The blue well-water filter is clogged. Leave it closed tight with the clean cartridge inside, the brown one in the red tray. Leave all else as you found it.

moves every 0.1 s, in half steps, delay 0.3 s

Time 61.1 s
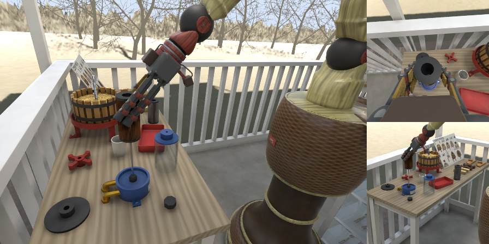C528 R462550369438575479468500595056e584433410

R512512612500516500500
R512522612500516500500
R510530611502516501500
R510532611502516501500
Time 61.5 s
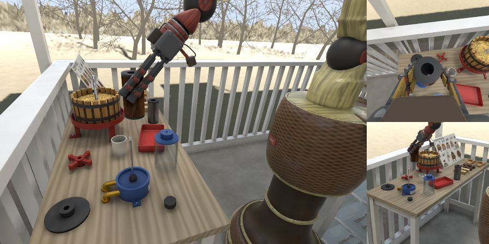C528 R463541384436575483475501597056e589428417

R512532612500518500500
R512532612500518500500
R513540610500516500500
R511550605500514500500
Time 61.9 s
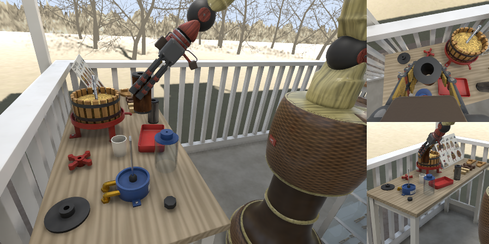C528 R465548406435575491486500599056e589428423

R510564596500514500500
R510576585500512500500
R510588568500510500500
R507594549502508501500
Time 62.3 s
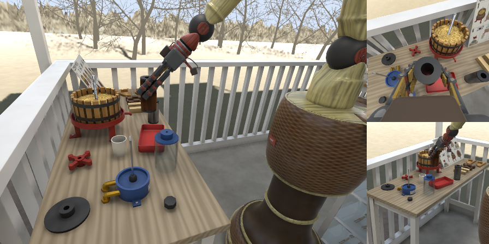C528 R467557427434575498498500600056e587431430

R505592528
R504580515
R503556503
R504538500
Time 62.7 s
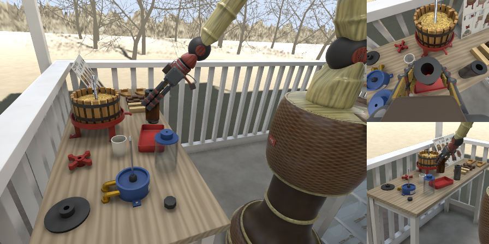C528 R468575441434575503505501600056e577440435

R503516499
hold
R502494501
hold
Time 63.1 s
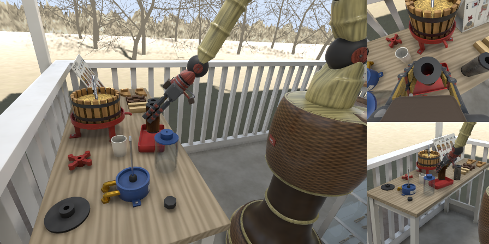C528 R468589443434575504506500600056e570449436

R502498501
R499512502
R497526501
R497538501497502501500
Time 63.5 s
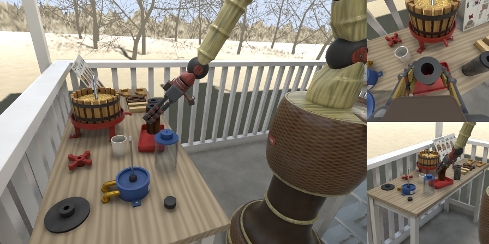C528 R468589442434575504506500600056e570449436

R496540500
R499534502
R502524501
R504510502
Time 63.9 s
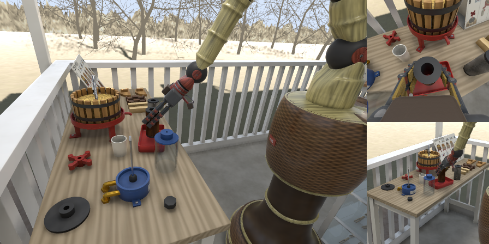C528 R467595442434575504506500600056e567453436

hold
hold
R502500501501500498516
hold
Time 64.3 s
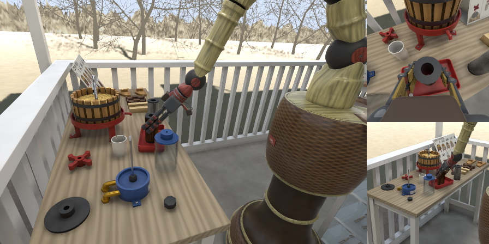C528 R466601442434575504507501600056e564458436

R502498501500500500500
hold
hold
hold
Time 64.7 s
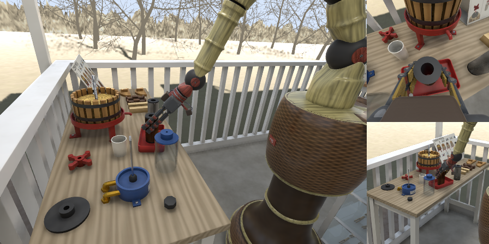C528 R467601442435575504507500600057e564458436

hold
hold
R511486500500500500513
R522474501500500500517
R538454499
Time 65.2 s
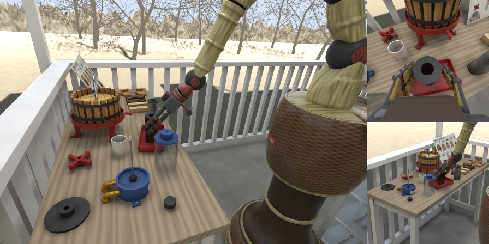C528 R467601442434575504507500600072e564458436

R549440502
R548424515500502500500
R545422533500506500500
R535434559500512500500
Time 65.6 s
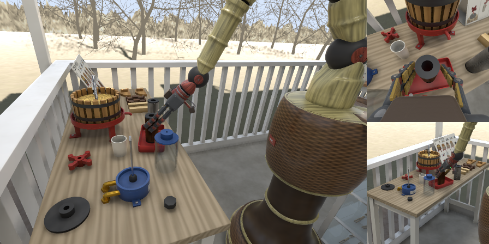C528 R470597442434575504507500600078e568453436

R526452584500516500500
R517472601500516500500
R509486609500518500500
R502498610500518500500
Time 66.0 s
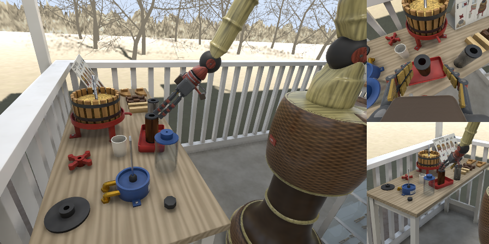C528 R480582448434575507511500599089e579441438

R495504605500518500500
R491512590502516501500
R486518572502512501500
R484518546
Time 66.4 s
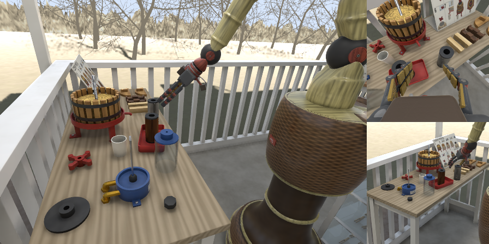C528 R482579470435575514522501597089e582439446

R487516525502504501500
R494508508
hold
hold
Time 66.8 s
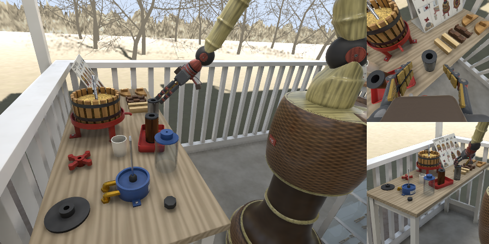C528 R479583485436575519530501595089e578444453

hold
hold
hold
hold
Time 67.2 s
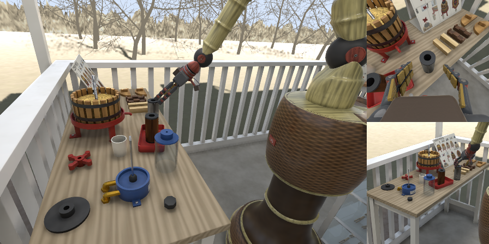C528 R478584486436574521531500595089e577445454

R501498498
hold
hold
hold
R495504502
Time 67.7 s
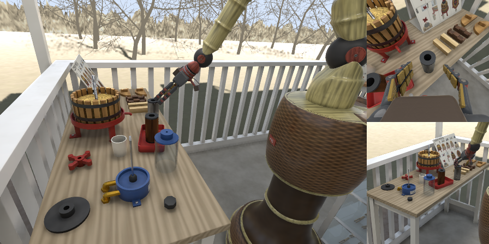C528 R477584486436574521531500595089e577445454

R487516505
R474530508
R465538511
R462544512
R462546512500500500482
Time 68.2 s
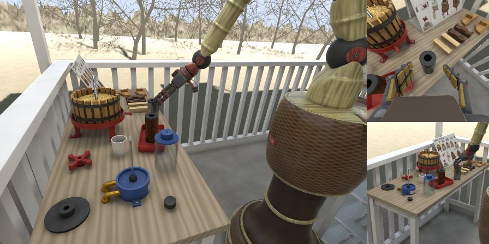C528 R475587487437575521531500595089e575447454

R467538510
R474528508
R482520505
R488514503
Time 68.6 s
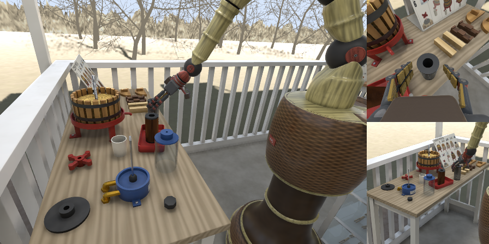C528 R467597489437575520531500595089e567457456

R495506502
hold
hold
R503496499500500500475
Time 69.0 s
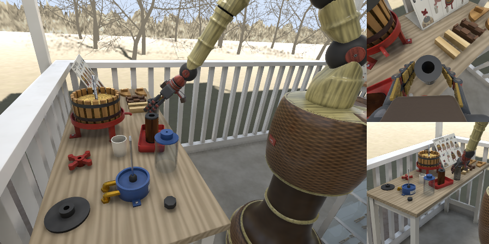C528 R463602490437575521531500595071e563463458

hold
hold
hold
hold
hold
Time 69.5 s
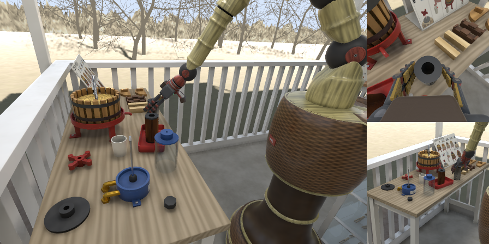C528 R463602491437575521531500595071e563463458

hold
hold
hold
hold
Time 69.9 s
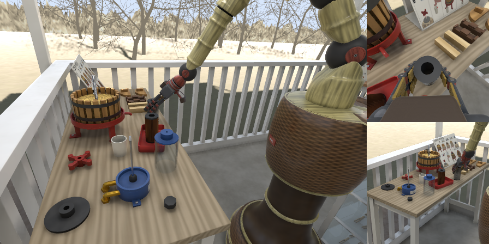C528 R463602491437575521531500595055e563463458

hold
hold
R503482499
R503462499
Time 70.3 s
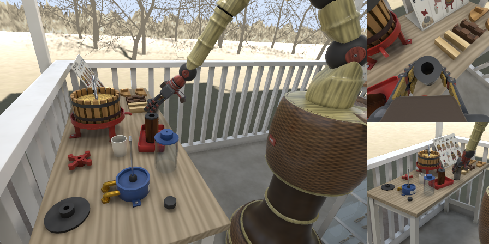C528 R463602491437575520531500595055e563463458

R501434498
R500416496500498500500
R500402485
R500398470500496500500
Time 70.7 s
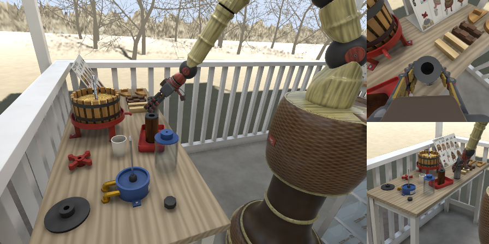C528 R463597491437575521531500595055e564461457

R500402450500492500500
R499410432500490500500
R500426417500488500500
R501440404500486500500
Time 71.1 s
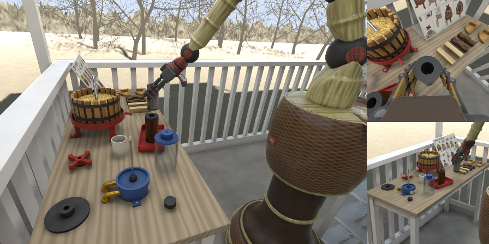C528 R463578486436574519529500596055e572449454

R500454395500484500500
R500464391500484500500
R499468388500482500500
R500470386500482500500
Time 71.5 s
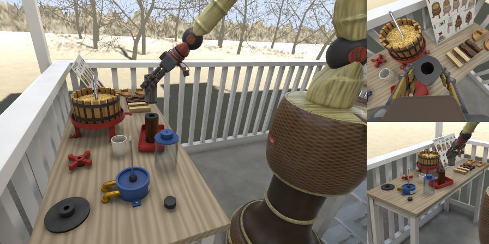C528 R463564469434574514520500598055e579438446

R500468386498482499500
R502470387498482499500
R502470387500482500500
R502468387499482502500
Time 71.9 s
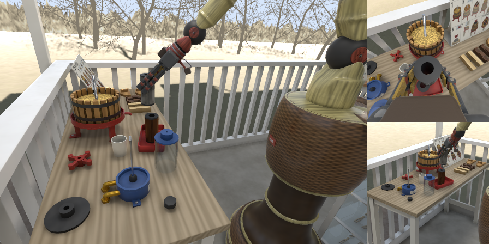C528 R462558447433574506509500600055e583434437

R502468387498484499500
R502470387498484499500
R500468386500482500500
R502470387500482500500
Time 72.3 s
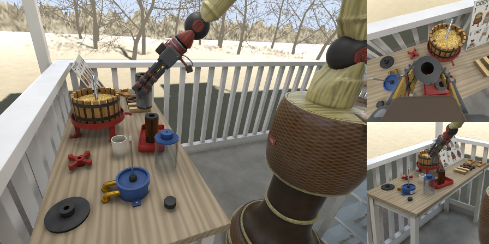C528 R462552424433574498496500600055e586431430

R502468387499484502500
R503470388499484502500
R503472390500484500500
R502476392498484499500
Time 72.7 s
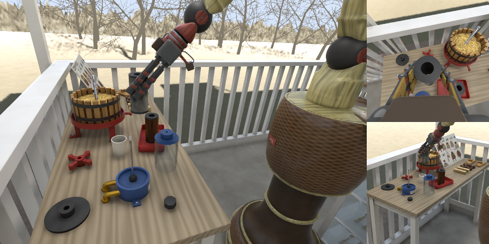C528 R462547401434575490484500599055e588429423

R502486400498484499500
R503498418499486502500
R504506445499492502500
R506514472498496499500
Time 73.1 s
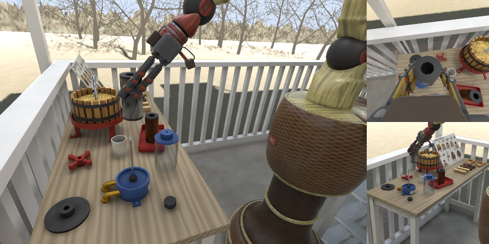C528 R462542379436575482474500596055e589429415

R504510491
hold
hold
hold
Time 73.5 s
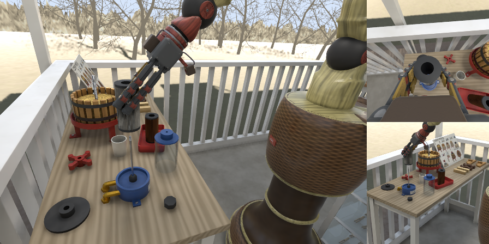C528 R462545368437575479468500595055e587431411

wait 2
R503494503
R502494505
hold
R503496503
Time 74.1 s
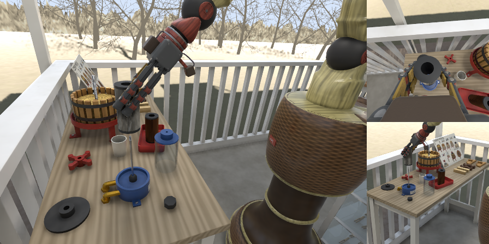C528 R462545368437575479468501595055e586432411

hold
R504498502
R504508502
R503524503499500502500
R503546503
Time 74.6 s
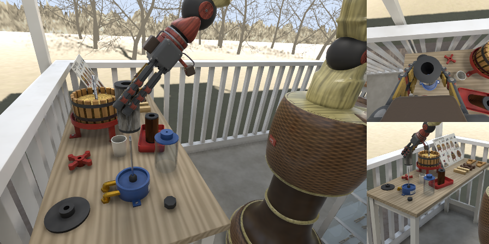C528 R462545368437575479468501595055e586431411

R503564503
R502580501
R504592502
R503596503
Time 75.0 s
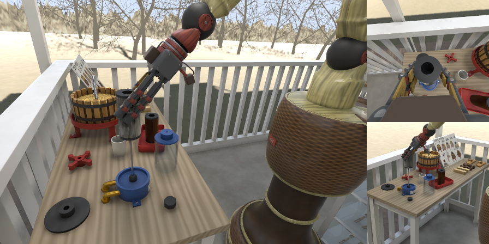C528 R462552368437574478468501595055e584434410

R505592504
R505580502
R505566502
R504550502
